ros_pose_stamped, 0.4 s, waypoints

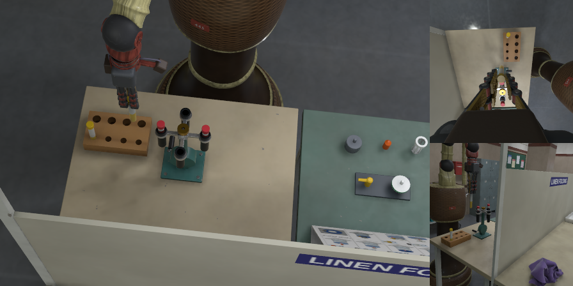R 616 18 379, 0 -1 -100, -93 -37 0, 19. Camera 1308 532 1908, -40 -16 -90, -45 89 4
pose: {position: {x: 0.6160, y: 0.0181, z: 0.3791}, orientation: {x: 0.827, y: -0.562, z: 0.003, w: 0.001}}
gripper: {position: 0.0193}

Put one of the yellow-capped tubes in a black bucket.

pose: {position: {x: 0.6206, y: 0.1133, z: 0.3970}, orientation: {x: 0.827, y: -0.562, z: 0.000, w: -0.001}}
gripper: {position: 0.0124}
